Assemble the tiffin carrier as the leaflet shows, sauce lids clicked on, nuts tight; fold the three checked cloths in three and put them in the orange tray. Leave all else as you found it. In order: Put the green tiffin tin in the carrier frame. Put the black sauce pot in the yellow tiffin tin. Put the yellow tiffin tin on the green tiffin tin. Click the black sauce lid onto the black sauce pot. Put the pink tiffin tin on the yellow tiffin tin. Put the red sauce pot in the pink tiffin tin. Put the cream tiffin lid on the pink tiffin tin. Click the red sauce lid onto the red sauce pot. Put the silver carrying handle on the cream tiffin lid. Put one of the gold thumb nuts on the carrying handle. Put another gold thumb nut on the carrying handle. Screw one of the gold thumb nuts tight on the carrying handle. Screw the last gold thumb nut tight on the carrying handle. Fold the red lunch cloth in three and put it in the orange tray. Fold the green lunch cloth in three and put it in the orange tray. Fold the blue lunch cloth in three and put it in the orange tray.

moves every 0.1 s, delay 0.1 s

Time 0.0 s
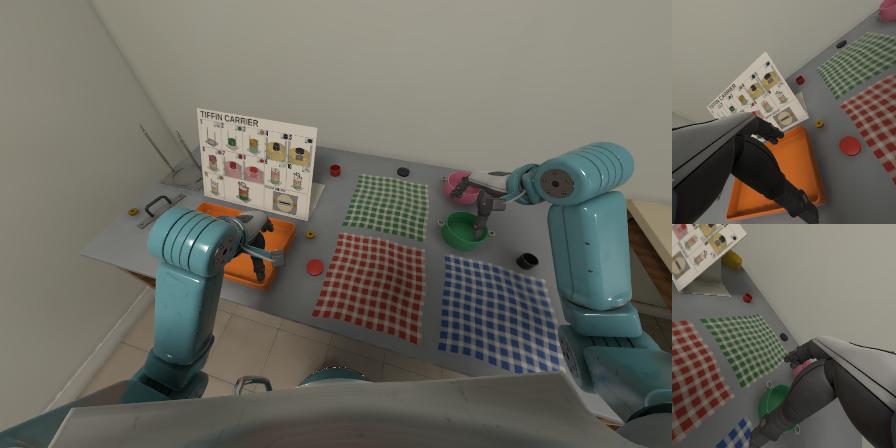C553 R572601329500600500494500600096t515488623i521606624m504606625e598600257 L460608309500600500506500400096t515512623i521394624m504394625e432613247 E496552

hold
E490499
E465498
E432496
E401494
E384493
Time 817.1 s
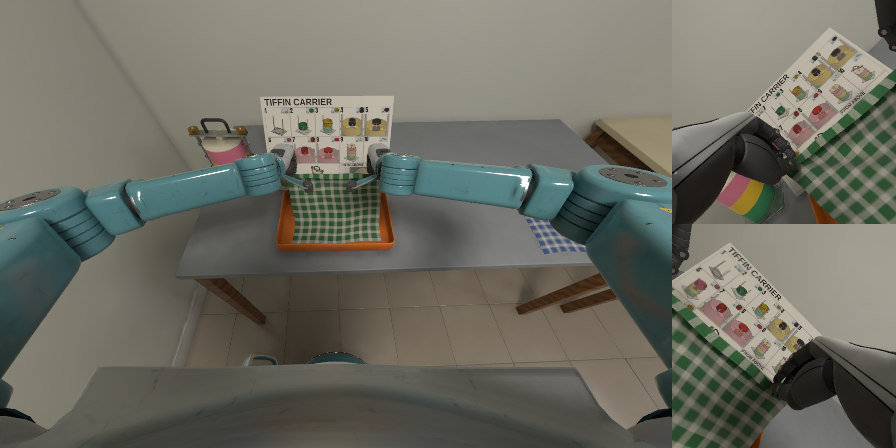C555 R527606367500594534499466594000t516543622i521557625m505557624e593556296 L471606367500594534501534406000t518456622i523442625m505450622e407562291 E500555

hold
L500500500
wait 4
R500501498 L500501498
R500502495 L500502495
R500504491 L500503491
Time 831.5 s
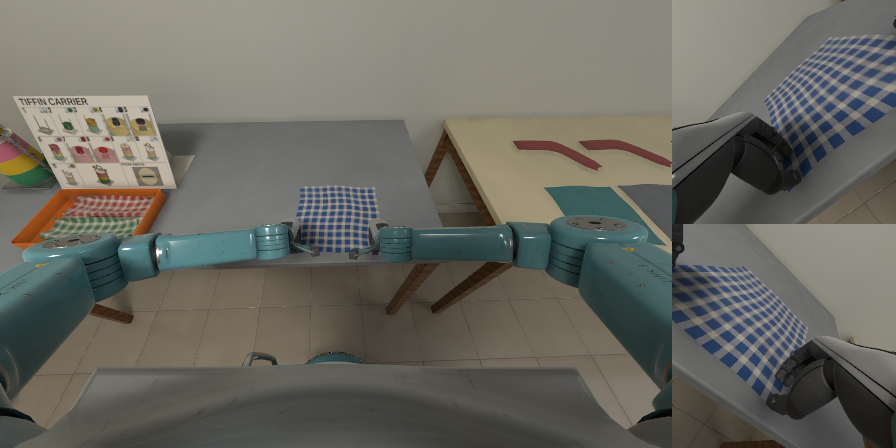C555 R528649331500600500504500600023t515528624i521566625m504566625e593574287 L470649333501600500505500400024t514472625i521434626m504434626e405579282 E500555

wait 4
R500501501 L500501500
L500502500
R500502500 L500502500
R500502500 L500502500
R500503500 L501502500
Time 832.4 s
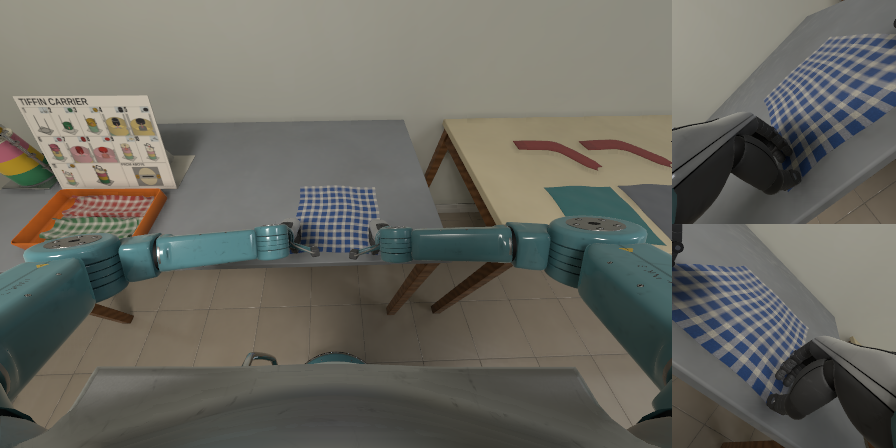C555 R528649332500600500504500600023t515528624i521566625m504566625e593574287 L470649333501600500505500400024t514472625i521434626m504434626e405579282 E500555

L501502500
R500502499 L500502500
R500500500 L500500500
Lt501500500
hold
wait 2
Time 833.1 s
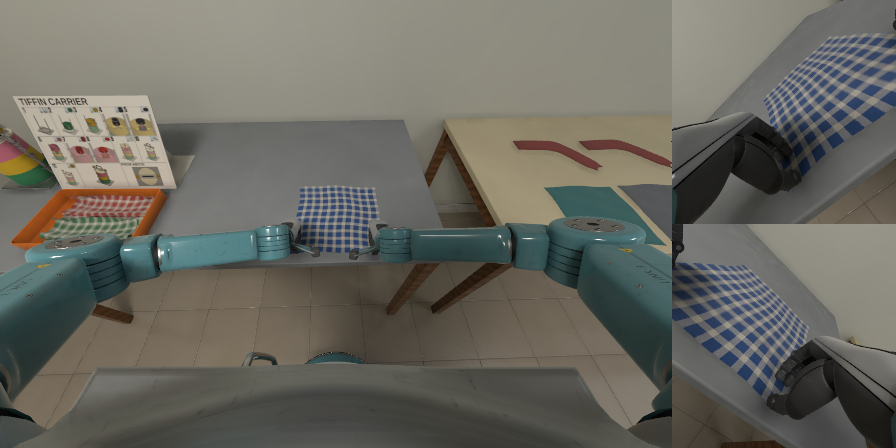C555 R528650332500600500504500600023t515528624i521566625m504566625e593575287 L470649333501600500505500400024t515472625i521434626m504434626e405579282 E500555

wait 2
R501502499 L500501500
L500502500
hold
R500503500 L500503500
hold
Rt500501500 Lt500499500i500501500m500501500
Rt501506499i500496499m500498499 Lt500498500i501502500
Rt501511497i500493498m500496499 Lm500502500
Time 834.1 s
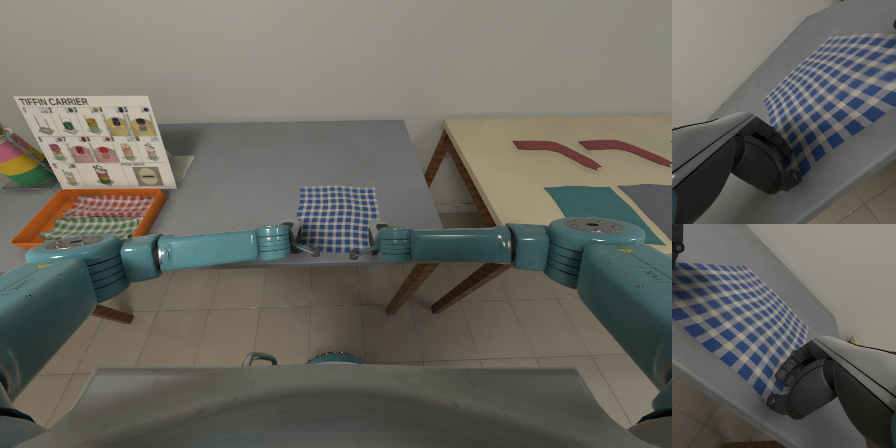C555 R528650332500600500504500600023t515528624i521566625m504566625e593575287 L470650333501600500505500400023t515472625i521434625m504434625e405580283 E500555

Rt501514497i500491498m500496499
R500503500t501515495i499491497m500495498 L500502499t500498500i500501500
Rt502515495i499490497m501495499 Lt501492498i499505499m500502499
Rt501510496i499493498 Lt501486496i499509497m500504498
R501502500t500506498i500495499 L500503500
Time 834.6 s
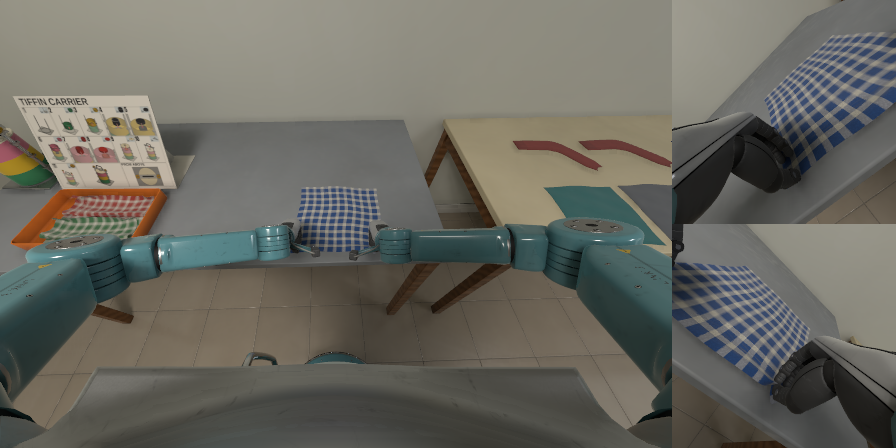C555 R528650332500600500504500600001t516542621i520557623m504559623e593575287 L470650333501600500505500400014t516467624i521438625m504437625e405580282 E500555

R501503500t500504499i500496499m500499500 Lt500494498
Rt500500501i500498500m499500501 Lt500499500i500501500m500501500
Rt500498501i500500501m499501501 L499502500t500501501i500500501m500500501
Rt499496502i500501501 L499503500t500502501i500499501
Rm500502501 Lt500502501
Rt499497501i500502501 Lt500502501
hold
R501503499t500496501i501503501 Lt499503501i500497501m500499501
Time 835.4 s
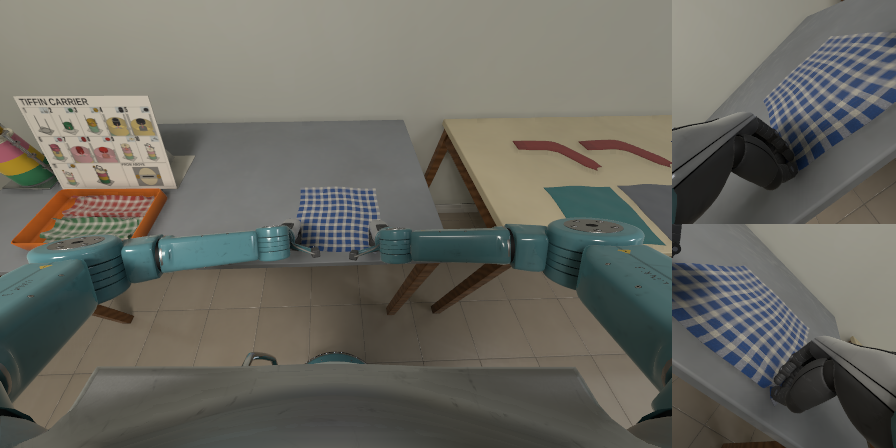C555 R528650332500600501504499600003t516539623i520557624m504559624e593575287 L470650333501600500505500400005t516462623i521443624m504440624e405580282 E500555

Rm500502501 Lt499504501i500496501m500498501
Rt500500501i500501500m500501500 Lt500499500i500499501m500500501
Rt500504499i500498499m500499500 L499503500t500493498i500504499m500501500
R500503500t500506499i500496499 Lt501489496i500506498m500503499
Rt501509497i500494498m500497499 Lt501485495i500509497m500504499
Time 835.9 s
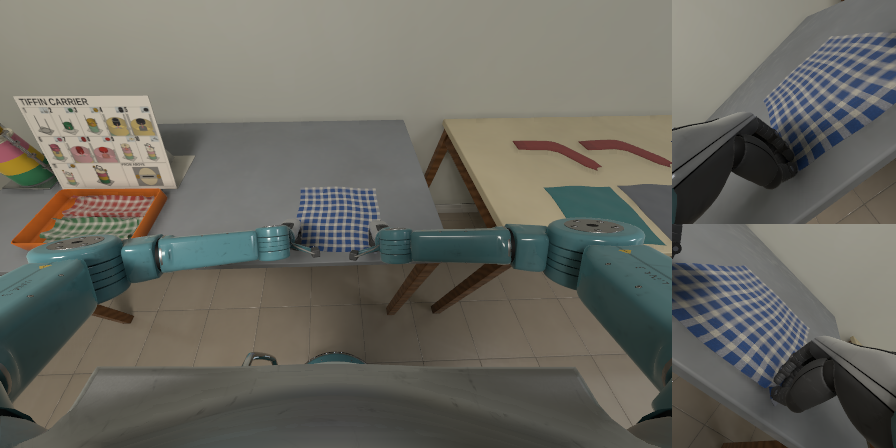C555 R528650332500600500504500600003t515540623i521557624m504559624e593575287 L470650333501600500505500400003t516460623i521443624m504441624e405580282 E500555

Rt502513495i499491497m500496499 Lt502484494i500510496m500505498
Rt502518492i499487495m500494498 Lt502481492i499513495m500506498
Rt503521490i499485494m500494498 Lt502483492i499513495m500505498
Rt503523489i499484493m500494497 L500502500t503483491i499514494m500505498
Ri499483493 Lt504483491i499515493
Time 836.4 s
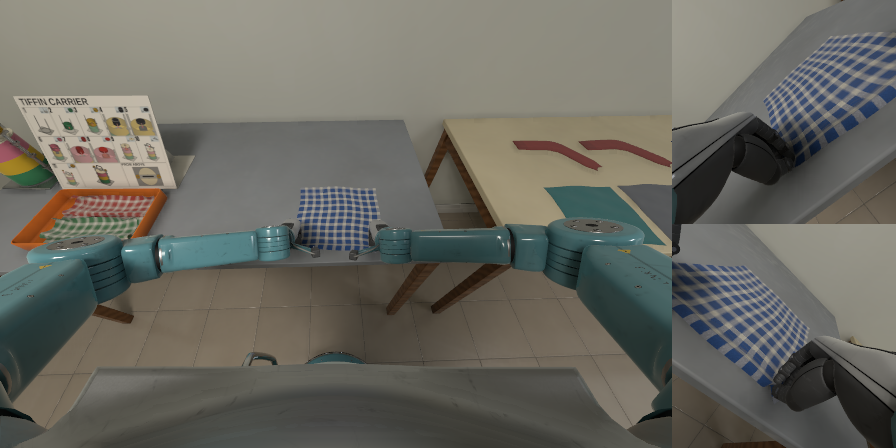C555 R528650332500600501504499600000t516542622i521556624m504554623e593575287 L470650333501600500505500400000t514452620i521446624m504447622e405580282 E500555

R501504499t503524489m501495498 Lt504482491i498515493m500504499
Rt503524488
R501504499499500500500i499482492
R501503500m500495498 L499503500500500501500i500516493m501504498
Lt505482491i500517493
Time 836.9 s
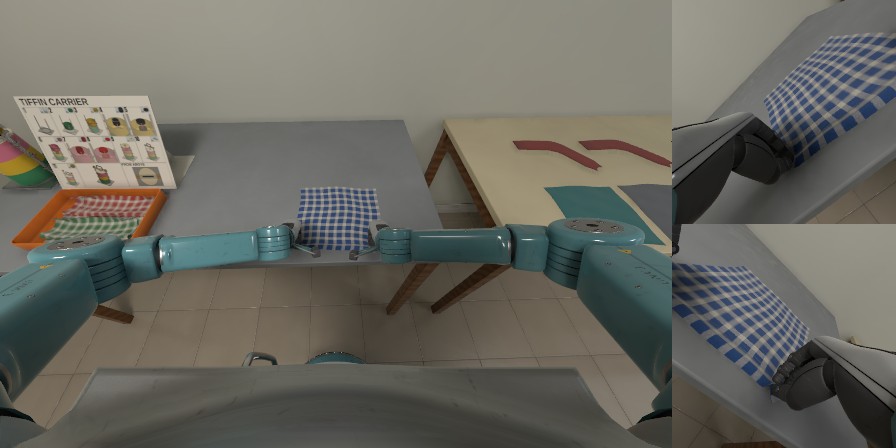C555 R528650332500600501504499600000t516544622i525555624m505553623e593575287 L470650333501600500505500400000t513451620i520446624m504448622e405580282 E500555

R501503500i494485493
Ri493487494m500495498 Lt503481490m500505498
Rt503521490
Ri493486494
Ri495484493
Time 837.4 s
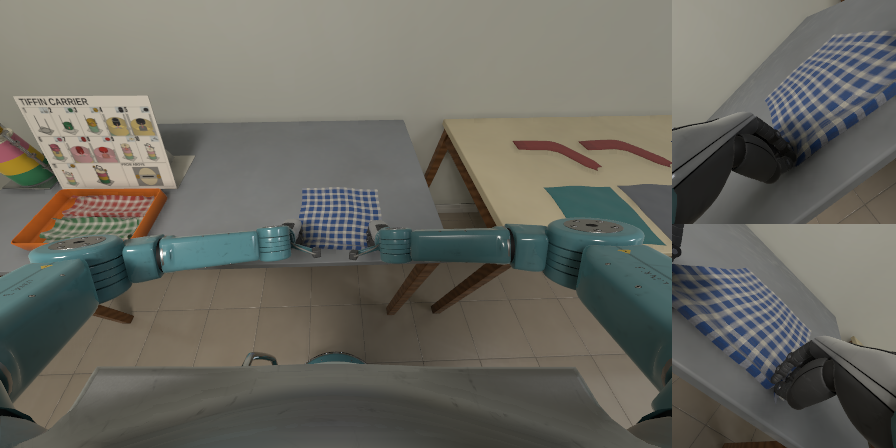C555 R528650332500600500504500600000t515547621i524554624m504553623e593575287 L470650333501600501505501400000t515451621i523448624m504448623e406580282 E500555

Rt504521489i496483492m501494497
Ri498481491
hold
Ri494483493 Lt504480490
Ri495483492
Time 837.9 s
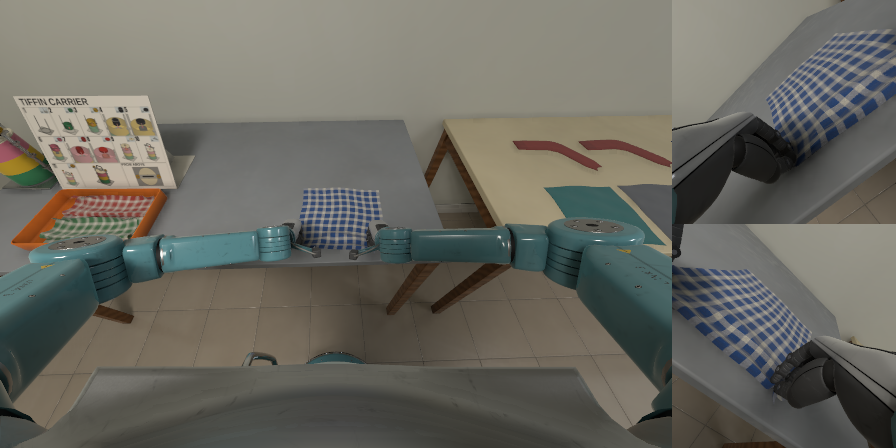C555 R528650332500600500504500600000t515547621i525553624m505552623e593575287 L470650333500600501505501400000t515451621i523448624m504448623e406580282 E500555

Rt503522489 Li497516493
Rm500494498 Li497516492
Ri501480491m500494498 Li497517492m500506497
hold
Lm501506497
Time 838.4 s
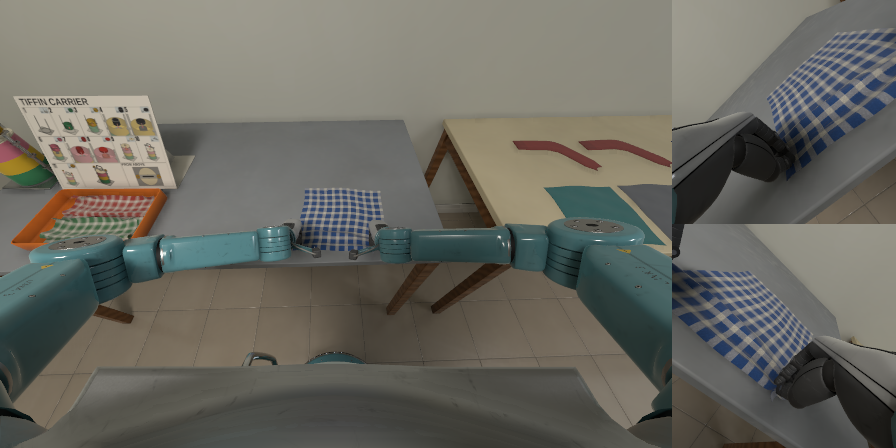C555 R528650332500600500504500600000t512547621i519555625m504552624e593575287 L470650333500600501505501400000t513449620i522448624m504448623e406580283 E500555

Rt506522489
Li496511494
hold
R500503499 L500501500m500507497
R500502499 L501500500
hold
L500500500
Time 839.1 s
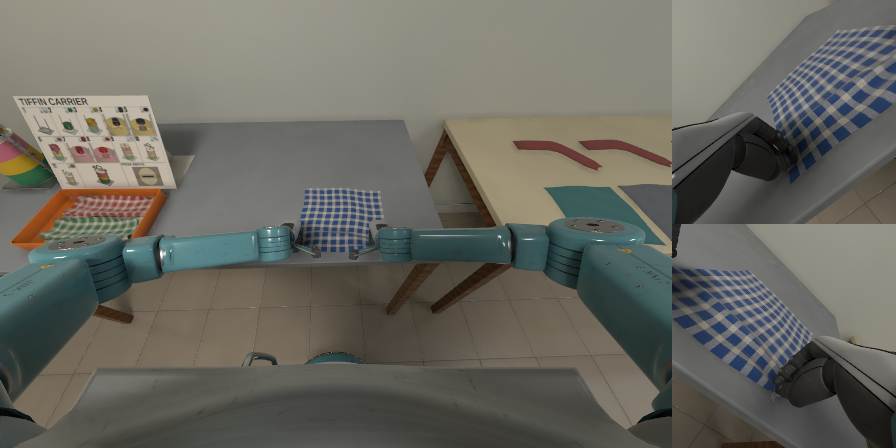C555 R528650332500600500504500600000t513548621i520554625m504551624e593575287 L470650333500600500505500400000t514448620i524452623m504448623e406580282 E500555

hold
R500500500 L500500500
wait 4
L500499500t504484491m501506497
R500500500 L500498500t503494497i496504498m501501499
R500499500 L500496501t501513502i498491501m500492501
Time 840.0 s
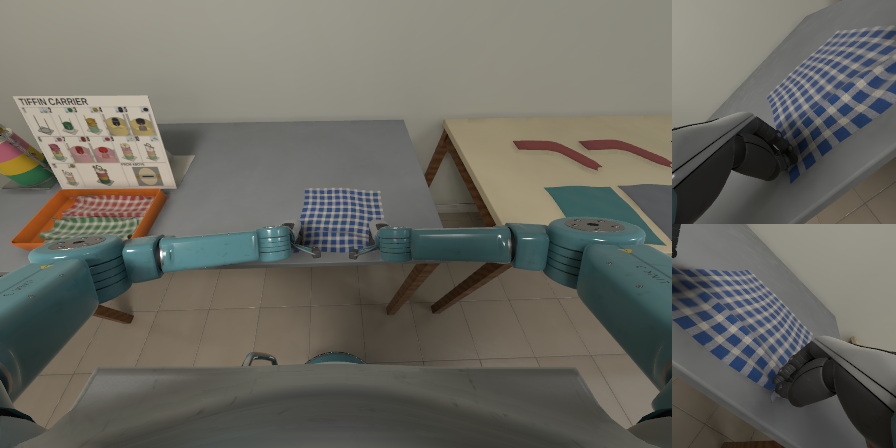C555 R528649332500600500504500600000t513548621i520554625m504552624e593575287 L470650333500600500505500400000t514448620i524452623m504448623e406580282 E500555

R500498501 L500495501t501522504i499486502m500491501
R500497501 L501494500t502524505i500486502m500490502
R500497500 L501494500i500488502m500491501
R500498500 L503495500i499494501m500494501
R500498501 L504497501t500503500
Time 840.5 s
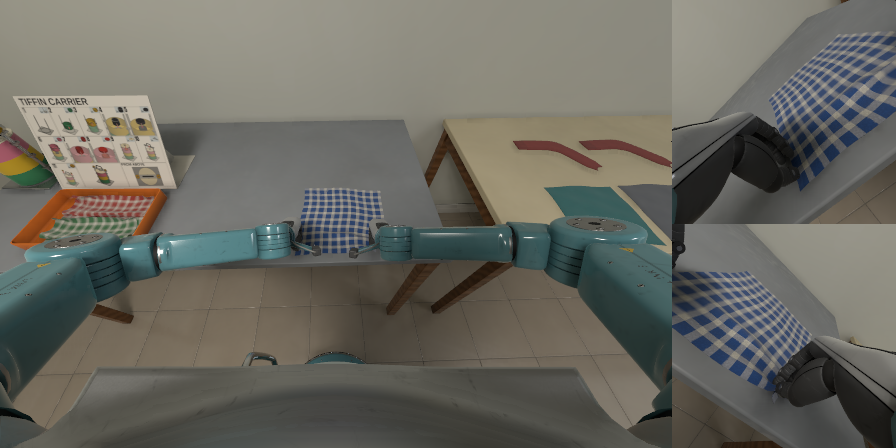C555 R528648332500600500504500600000t513548621i520554625m504552624e593574287 L470647333500600500505500400021t515471624i522435625m504436625e405579283 E500555

R500497501 L505497501
L505497501
R499498500 L504498501
L503499501
hold
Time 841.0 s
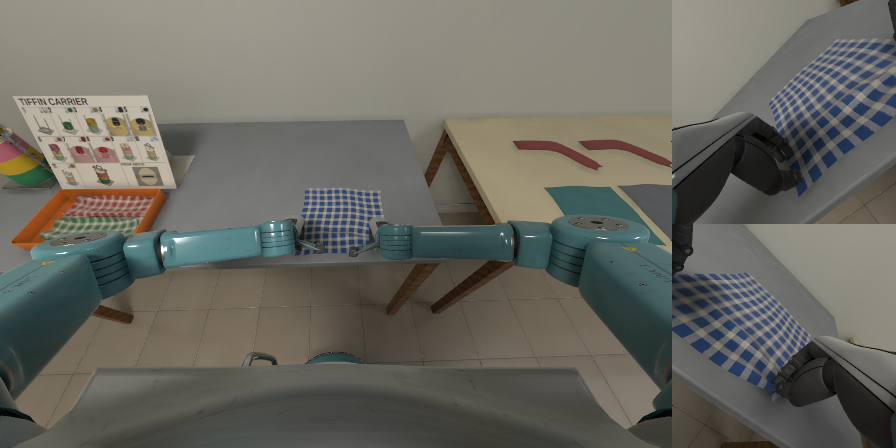C555 R528647332500600500504500600000t513548621i520554625m504552624e593574287 L473646333500600500505500400024t515473624i521434626m504434625e407579284 E500555

R500500500
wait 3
L501501499
L502502497
L503503496
L503503495
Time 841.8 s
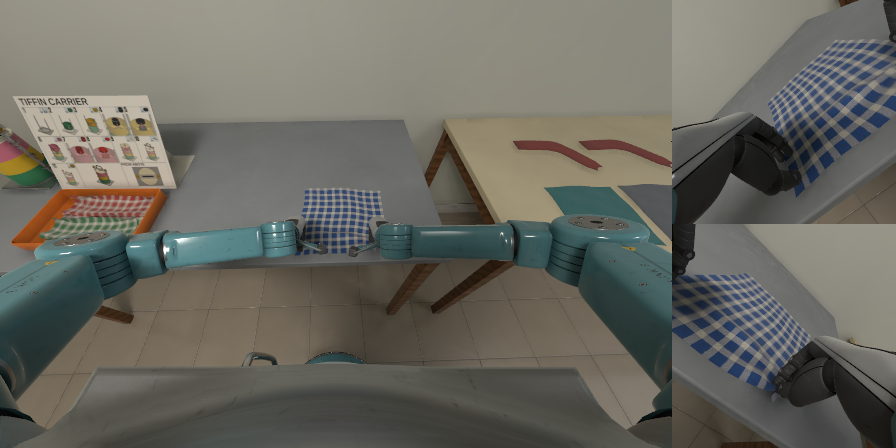C555 R528647332500600500504500600000t513548621i520554625m504552624e593574287 L474646333500600500505500400024t515473624i521434626m504433625e407579284 E500555

L503505496
L502506497
L501505498
L500504499
hold
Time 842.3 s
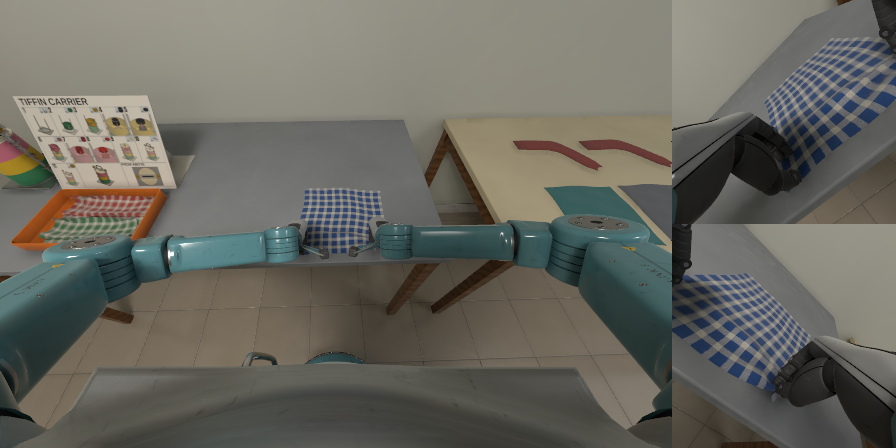C555 R528647332500600500504500600000t513548621i520554625m504552624e593574287 L475648331500600500505500400024t515473624i521434626m504433625e408581283 E500555

hold
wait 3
L500501501
L500502501
L500502500
L500502499
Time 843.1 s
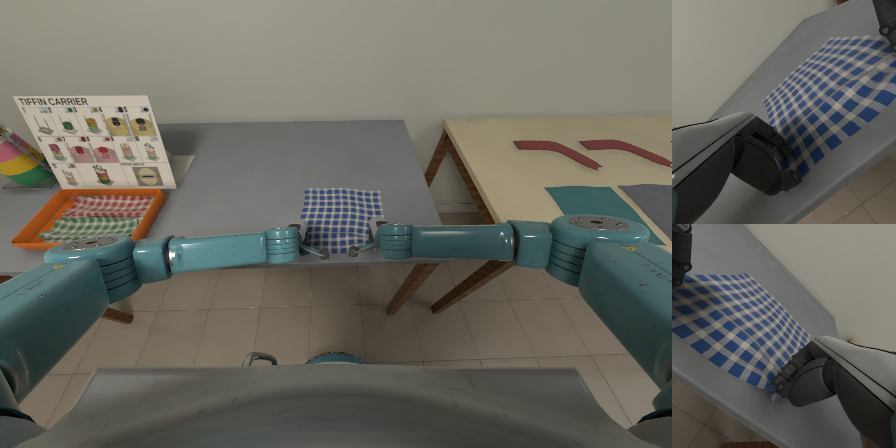C555 R528647332500600500504500600000t513548621i520554625m504552624e593574287 L475649331500600500505500400024t515473624i521434626m504433625e409581283 E500555

L500502500
L500502500
hold
L500500500i500499500
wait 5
R499500500
R497500500
